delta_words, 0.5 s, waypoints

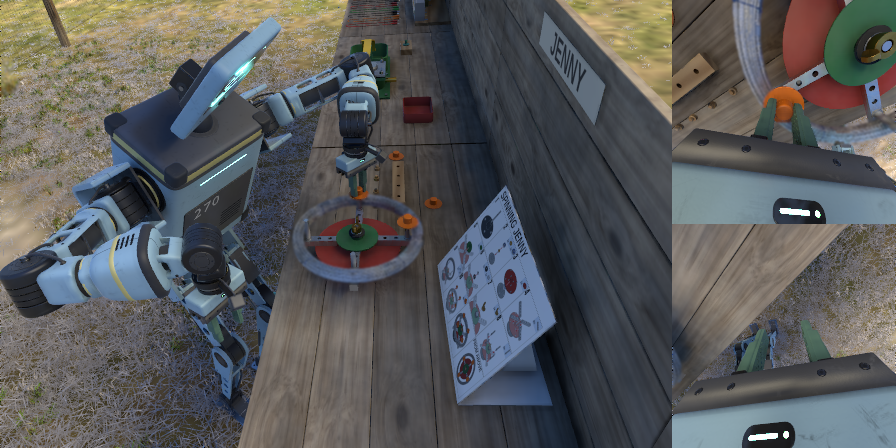R -283 765 656, 0 100 -1, -58 -1 -82, 46. L -2 809 1171, 0 100 -1, -76 -1 -65, 22. Base. Camera 1811, -5 62 78, 100 8 0

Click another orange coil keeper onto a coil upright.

R right 1 down 1 tipaway 0 L right 1 down 3 cw 1 close 22 B501500500
